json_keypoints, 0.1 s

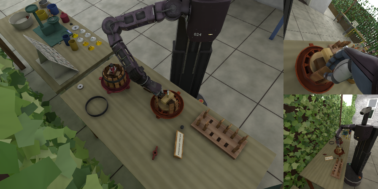R 308 -233 163, 2 4 -100, 13 99 5, 14, tips 12 26 104, 20 53 105, 5 53 105, -9 34 47, -18 35 43. Base. Camera 916 -205 1082, -54 -10 -83, -9 99 -7
{"arm": {"points": [305.5, -237.8, 283.1, 305.7, -249.5, 162.5, 310.2, -215.8, 164.0], "thumb": [12.4, 26.1, 104.3], "index": [19.8, 52.8, 105.4], "middle": [4.8, 52.8, 105.2], "ring": [-8.6, 34.1, 47.3], "little": [-18.3, 34.6, 42.8]}, "base": [0.0, 0.0, 0.000]}

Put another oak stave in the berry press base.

{"arm": {"points": [327.2, -238.0, 314.0, 326.6, -251.2, 193.4, 331.0, -215.6, 194.8], "thumb": [12.4, 25.1, 104.3], "index": [19.8, 53.0, 105.4], "middle": [4.8, 53.8, 105.1], "ring": [-8.6, 33.3, 52.0], "little": [-18.3, 32.9, 46.6]}, "base": [-0.1, 0.0, 0.000]}
